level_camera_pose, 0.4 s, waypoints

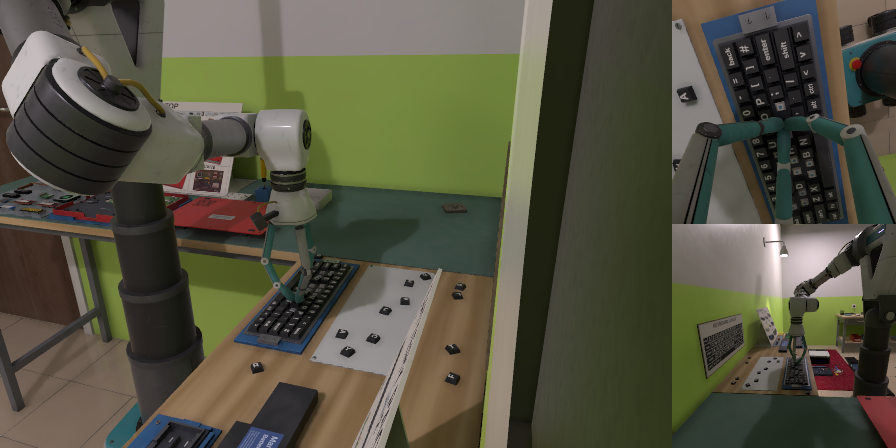R -83 446 792, 1 100 0, -46 0 89, 1, tips 0 -7 200, 6 3 200, -6 3 200. Base. Camera 474, -1 37 93, 100 3 0
R479612448501600500454500589001t500500500i500500500m500500500 B500500500

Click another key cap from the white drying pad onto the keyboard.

R479615448500600500454500589000t500511497i486492495m514492495
